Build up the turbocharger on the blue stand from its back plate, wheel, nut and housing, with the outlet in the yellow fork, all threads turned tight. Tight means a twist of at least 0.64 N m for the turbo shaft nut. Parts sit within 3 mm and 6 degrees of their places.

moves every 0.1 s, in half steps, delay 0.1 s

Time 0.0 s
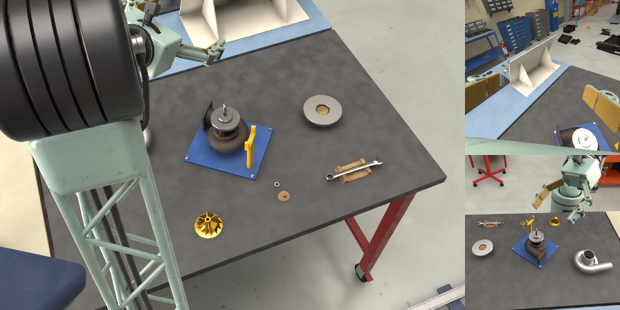C556 R467688474535545582583525450176e461569322

hold
R514512499498502498500
R538534498493504497495
R561554497491504498500
R575566496489506498496
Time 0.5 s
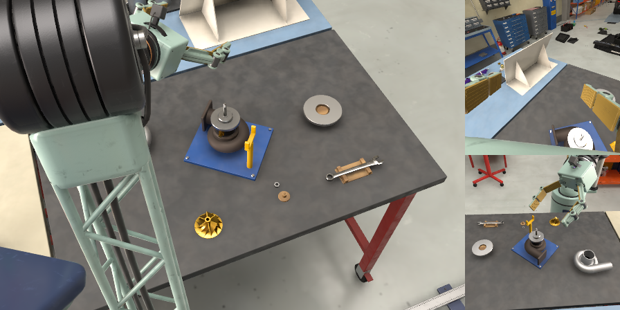C556 R472693474537547580582523448171e461570324

R583572494487508497500
R585574496487510497497
R585572494487510497500
R583574494485508497497
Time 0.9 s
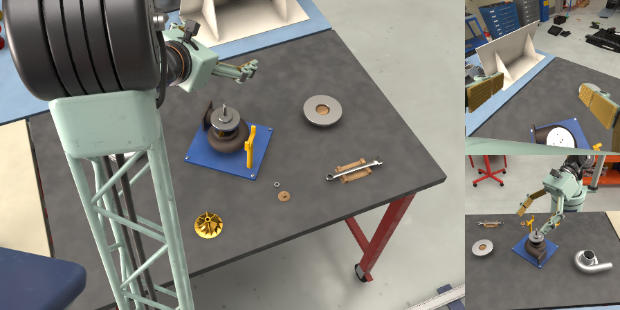C556 R490708473542553574580517443164e463572334

R583574494485508497500
R585572494487508499496
R583574496487508499500
R585572494487508499497
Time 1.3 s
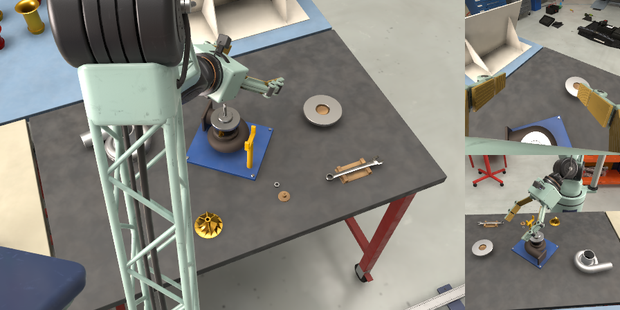C556 R508724472545560567578510438157e468576347

R583572496488508501500
R583572494488508501496
R583574494488510501500
R583574494488510501497
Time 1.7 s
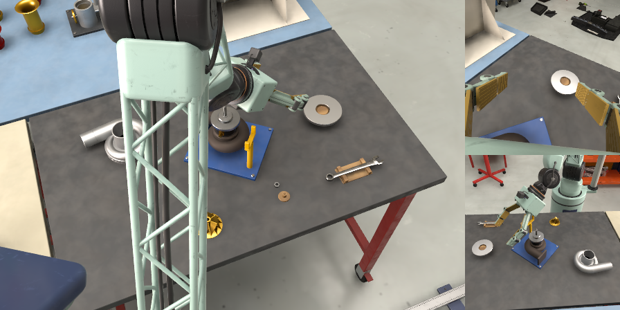C556 R525740471548565559575505434151e477582360

R583572494490508502500
R583572496490508502500
R573562496492508502500
R555550498494506501500
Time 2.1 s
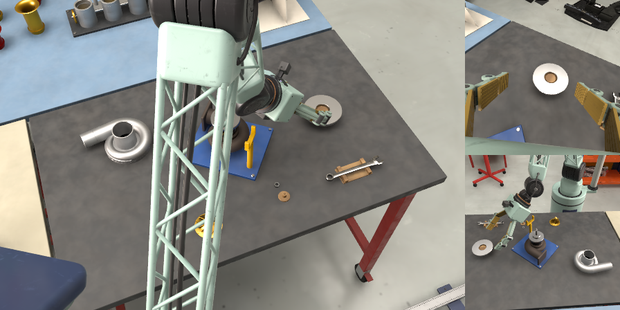C556 R543755470549571551571501429148e487589373

R532528497
R514512499498502498497
hold
hold
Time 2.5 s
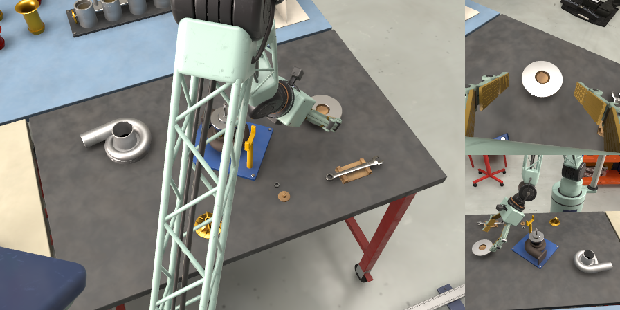C556 R549760470550572548570500428145e493594379

hold
hold
R511518512500500500492
R523534522500500500486
R529542528
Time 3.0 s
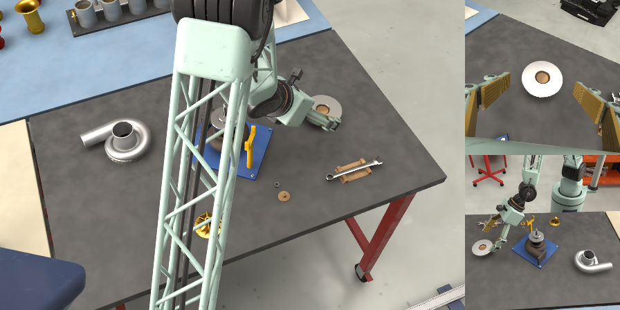C556 R550761471550572548569500428137e494595381

R524532523502500500497
R521528520
R518524517
R510514510
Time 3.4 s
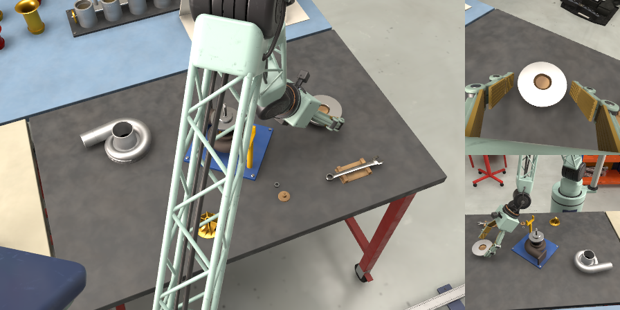C556 R555770476550572548569500428128e498601389

hold
hold
hold
R500500500500500500476
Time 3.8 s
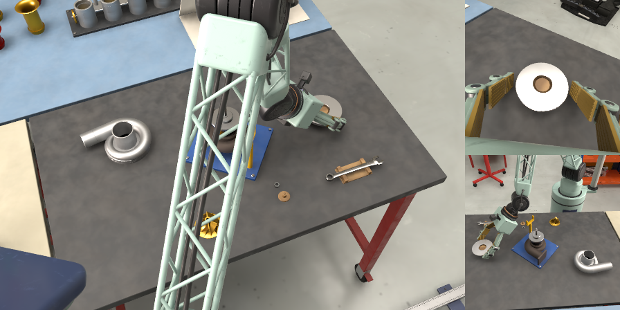C556 R557771477550572548569500428128e500603390

hold
hold
hold
hold
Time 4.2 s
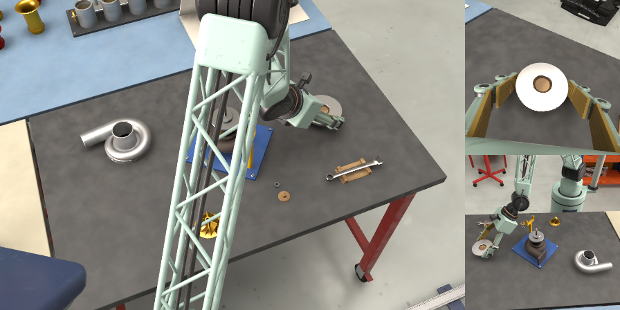C556 R557771477550572548569500428112e500603390

hold
hold
R500500500500500500490
hold
hold
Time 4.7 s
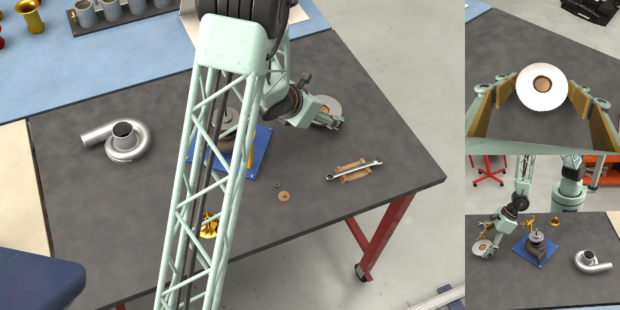C556 R557771477551572548569500428111e500603390

hold
hold
R500468500
R496436499
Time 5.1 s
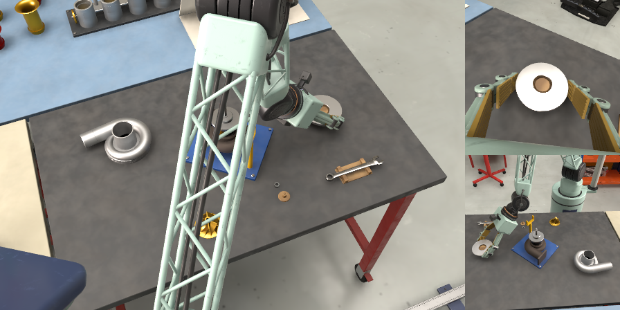C556 R557771477551572548569500428111e500603390

R477410491
R462404486
R451400480500502500500
R444404479500504500500
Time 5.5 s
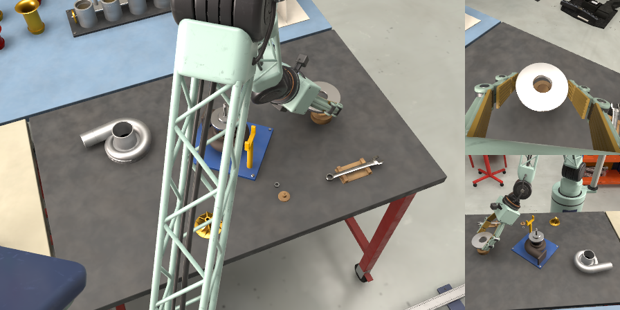C556 R551752475550572548569500428111e493592377

R438414477
R429422475
R418434471500502500500
R409450467500504500500
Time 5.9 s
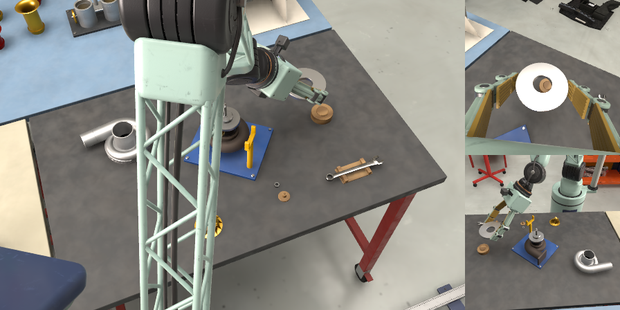C556 R537734470551571548568500427111e482582360

R402468464
R399482461498504500500
R397494461
R397500461498502500500
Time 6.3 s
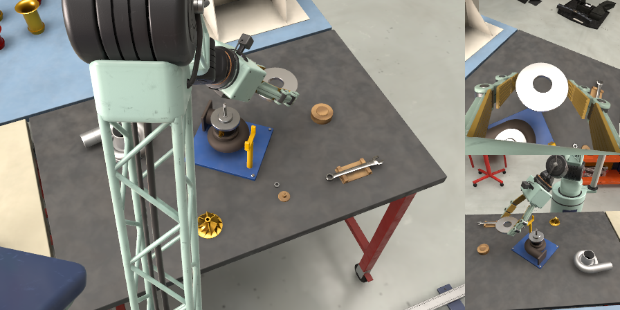C556 R516728462553571547566500425111e471576349

R397500461498502500500
R395502460
R395500462497502503500
R400500463497502503500
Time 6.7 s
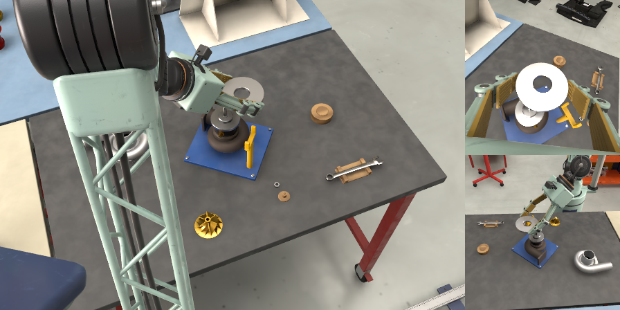C556 R494728453554570546565500424111e462575343

R417498469
R440500476498502502500
R469500488
R489500496
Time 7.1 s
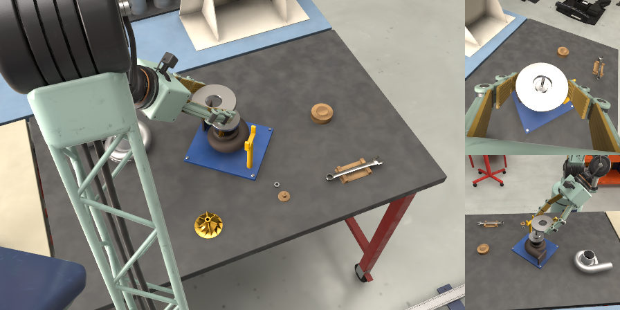C556 R478727447555571545564500423111e454574340

hold
hold
R521514514
R541530526
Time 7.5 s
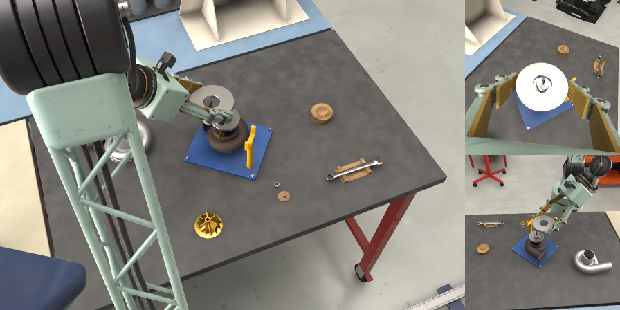C556 R478727447554571545564500423111e454574339

R541548528
R526552515
R511554506502498500500
R504550499
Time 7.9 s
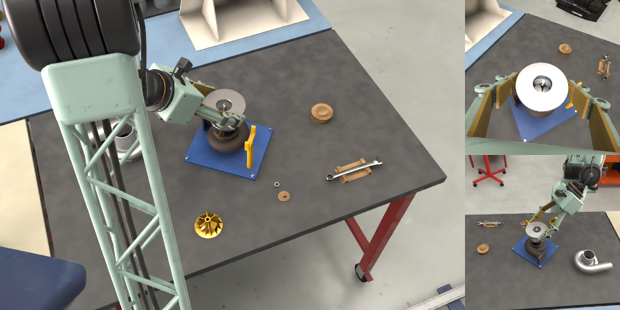C556 R486738452554572544563500423111e455578350

R500534498
R498520500
R500510500
R500512500
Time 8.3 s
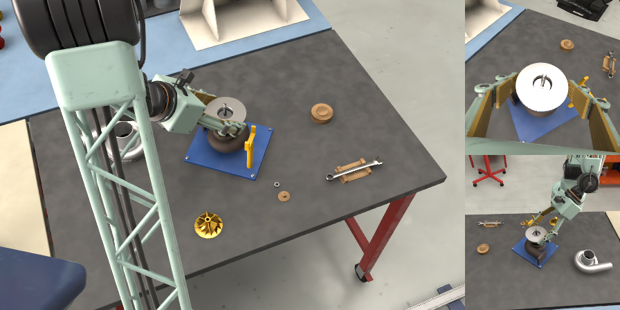C556 R486744452554572545564500423111e454581358

R500514500
R498512500
hold
hold
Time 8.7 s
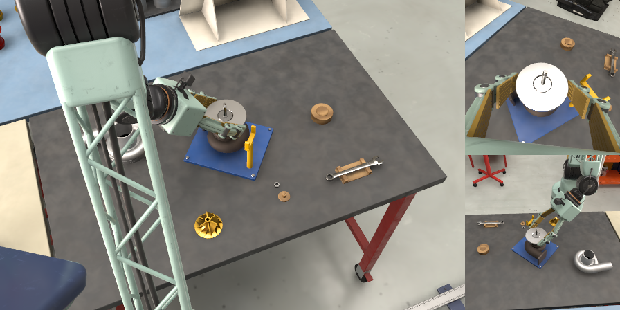C556 R486747452554571545564500423111e453582360

hold
R500500500500500500500
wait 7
R500502500500500500517
R500502500500500502500
hold
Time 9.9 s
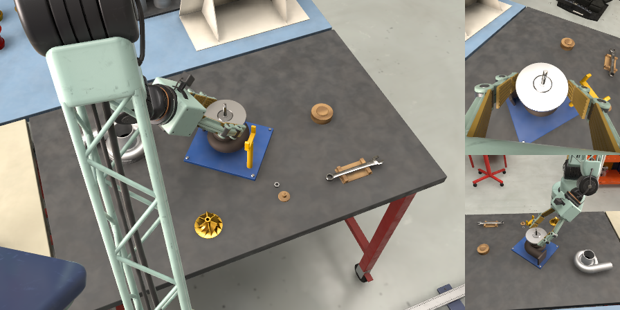C556 R486747452554571545564500423111e453582360

hold
hold
hold
hold
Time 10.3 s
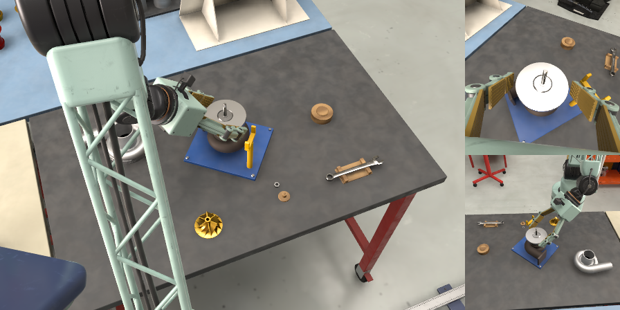C556 R486747452553572545564501423128e453582360

hold
R497482497
R492464493
R487444488
R485438489
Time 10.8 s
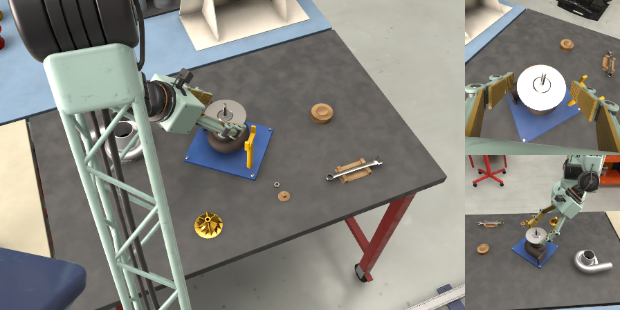C556 R485742451553572545564501423128e454580356

R487436487
R488446490
R493470495
R498490498
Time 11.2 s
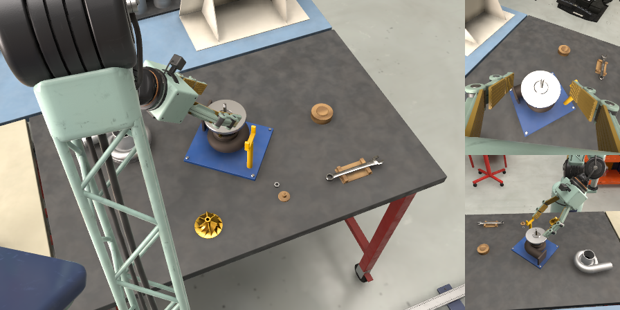C556 R482729448553572545564501423128e456575343

hold
hold
hold
B500505500
B500515500
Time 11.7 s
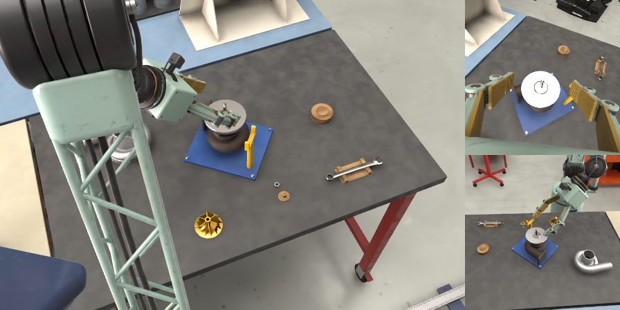C556 R482729448553572545564501423128e456575341

B500526500
B500536500
B500544500
B500552500
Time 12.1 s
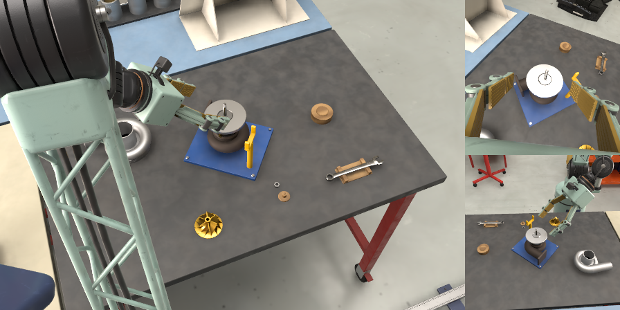C556 R473729445553572545564501423128e447575338

B500558500
B500562499
B500564499
B500564500
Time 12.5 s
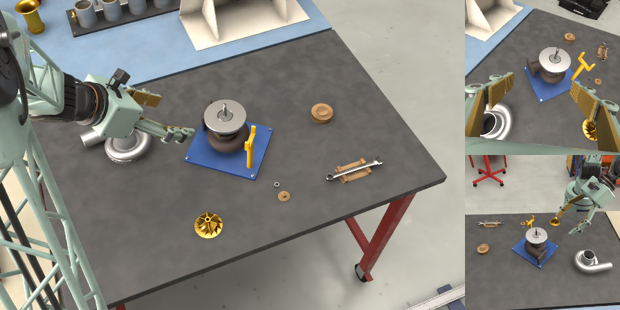C556 R451729436553572545564501423128e424575329

B500563500
B500560500
B500555500
B500548500
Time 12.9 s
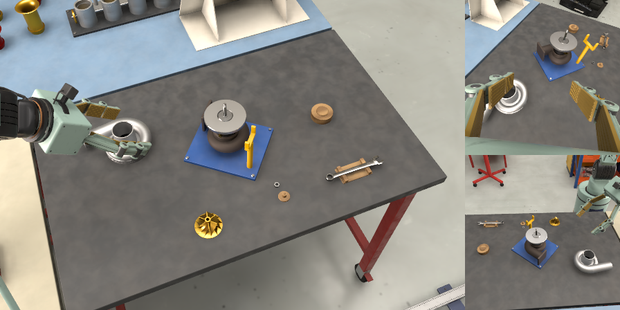C556 R423729425554572545564500423128e394575317

B500540499
B500532499
B500522500
B500511500
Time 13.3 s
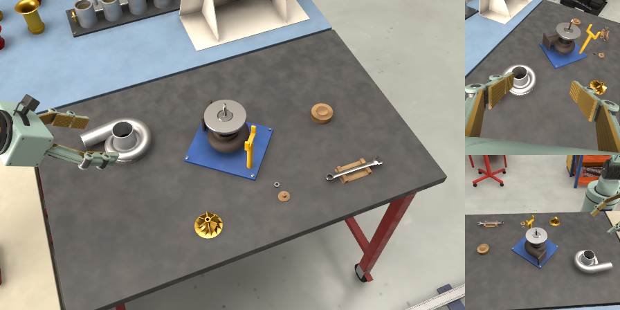C556 R408729419554572545563500423128e380575312

hold
hold
hold
hold
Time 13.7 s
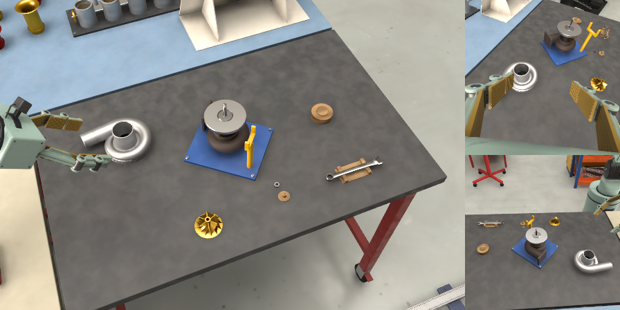C556 R407729418554572545563500423128e380575312

R503502497500502500495
R524512488500508500500
R550524477498516500487
R572536465498522500500
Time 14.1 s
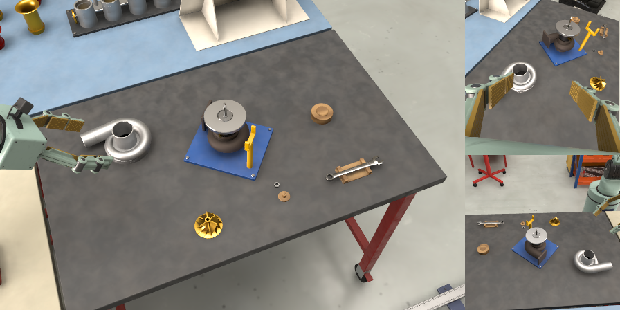C556 R409730417555572543562501421126e380575312

R583540457498526500493
R588542454498530500500
R590542453498532500494
R588544454498534498500
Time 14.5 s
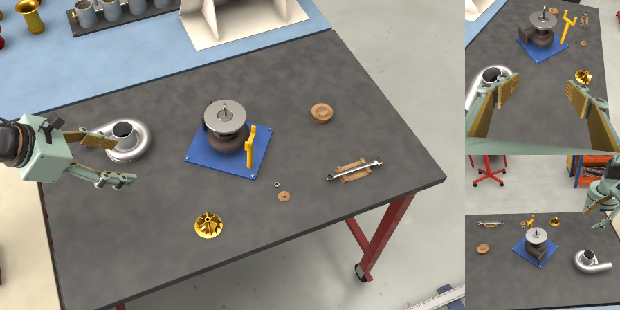C556 R426738409560573532546501411108e384577319

R588544454497534497492
R588544454499534496500
R588542454500534498494
R588542454499534496500
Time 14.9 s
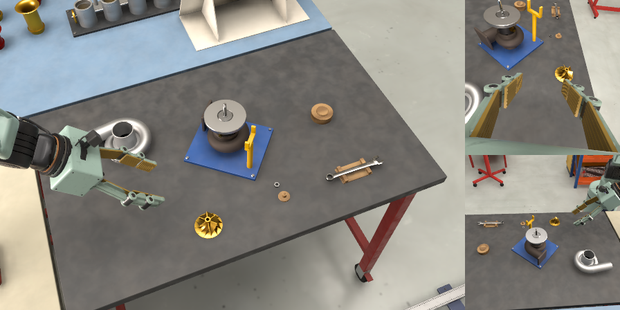C556 R445748399566573517524500403093e391581330

R584540455499532496496
R570534464499526496500
R551524472499520496500
R526514486
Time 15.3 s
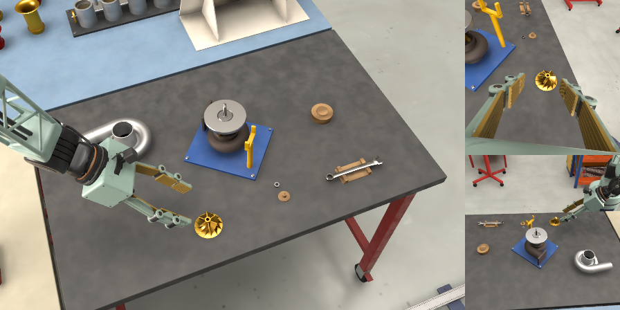C556 R462756390568573502502500400082e400587341

R507504496
hold
hold
hold
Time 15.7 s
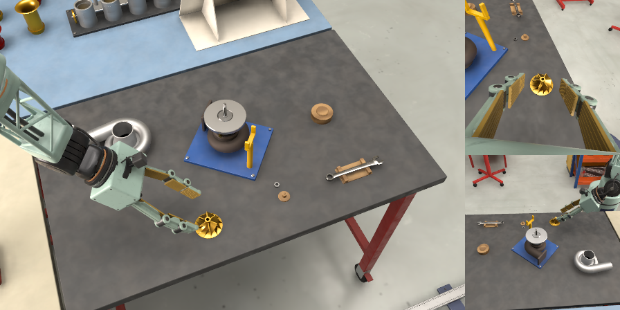C556 R465758389569572498498500400082e402588343

hold
R514518499500500500491
R528534498500500500486
R534540498
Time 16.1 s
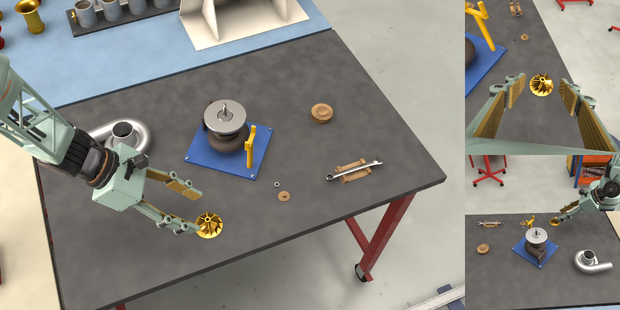C556 R467760388569572498498500400074e403589345

R530532497
R527528500
R522524499
R512514499
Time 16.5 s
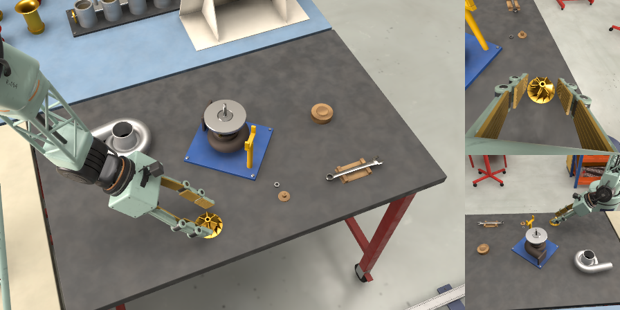C556 R474767388569572498497499400068e408594352

R504504499502500500497
hold
hold
hold
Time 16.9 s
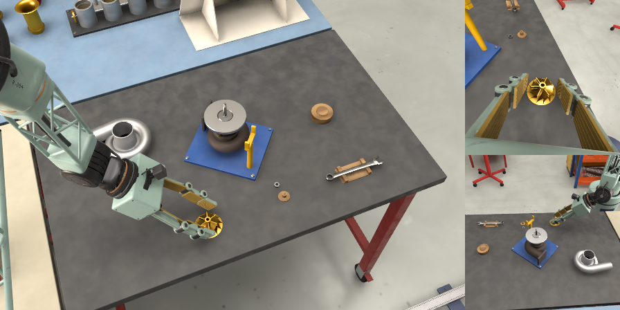C556 R475769388569572499498500400068e410595353

hold
hold
hold
hold
R500500500500500500475
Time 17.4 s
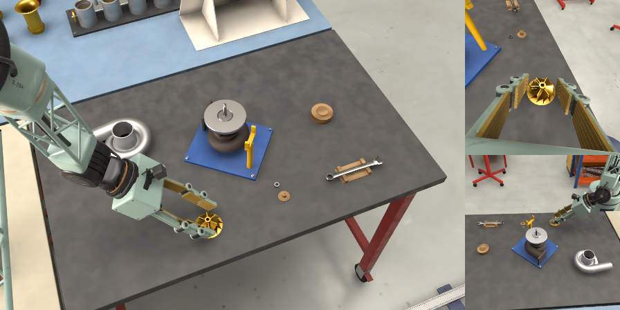C556 R475768388569572499498500400065e410595353

hold
hold
hold
hold
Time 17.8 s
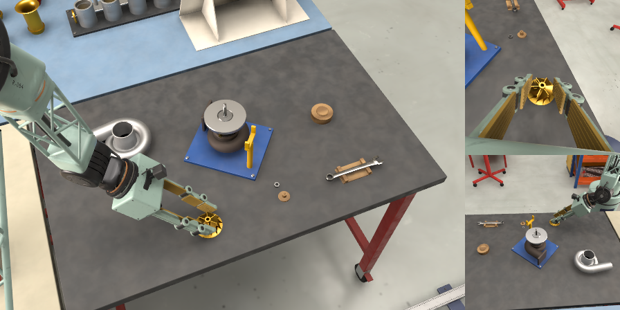C556 R475768388569572499498500400048e410595353

hold
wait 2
R500470502
R501440504500498500500
R502414510500492500500
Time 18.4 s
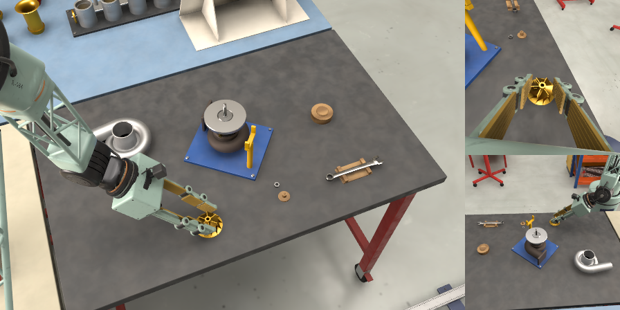C556 R475767388570572499498500400048e409594351

R505406523500484500500
R507400531500480500500
R507400533500478498500
R506402536502476498500
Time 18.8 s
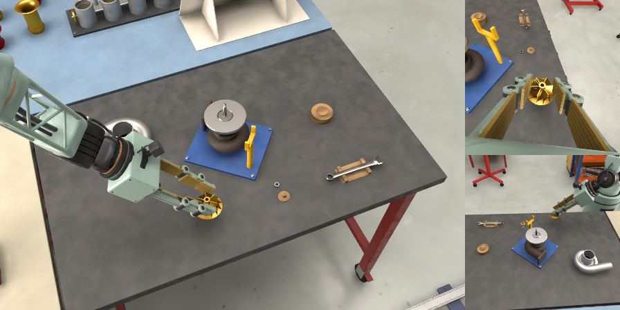C556 R476744393568573507510500400048e406580326

R507404539502474498500
R510406545502474498500
R511412557502474498500
R513426569502472498500
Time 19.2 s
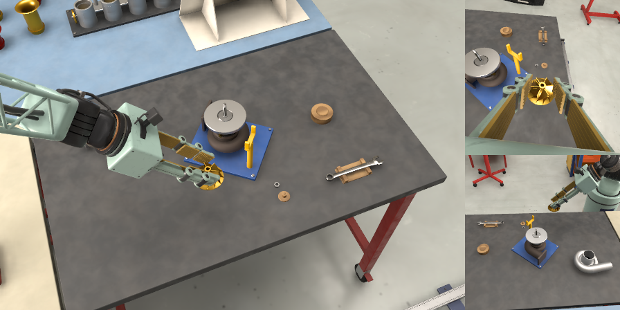C556 R477726401566573517526499403048e404575312

R514442583504470499500
R519464594504472499500
R518484600504474499500
R519502604503474497500
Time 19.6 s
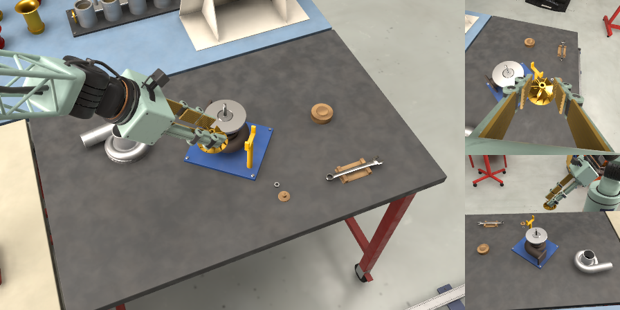C556 R480714418561573530544499410048e405573308

R519510602503474497500
R518520600506472499500
R517530595506474499500
R515530575506478499500
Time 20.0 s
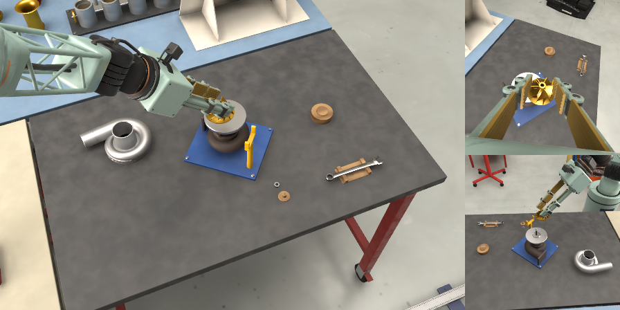C556 R484716440555573540559499420048e411578319

R510524553504484499500
R504510528
hold
hold
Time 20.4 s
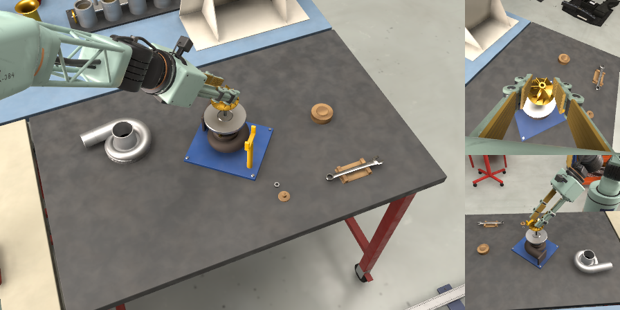C556 R486720452551572547568500427048e415582328

R500502498
R500506500
R500512500
R500520500498500500500
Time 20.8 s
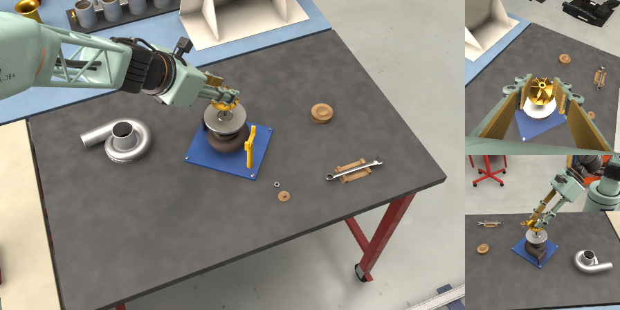C556 R486721452551572548568500427048e415582328

R500520500
R500514500
R500510500
R500514500
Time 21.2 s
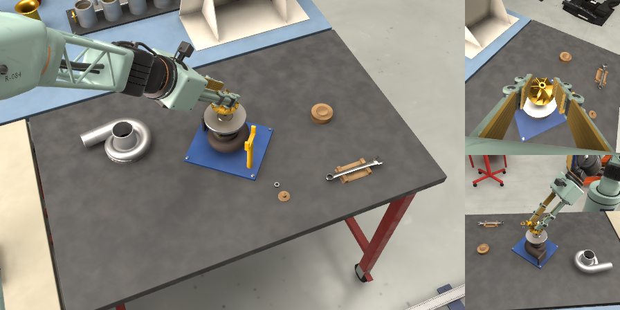C556 R486724452551572547568500427048e416583330

R500522500
R500528500
R500530500
R500532500
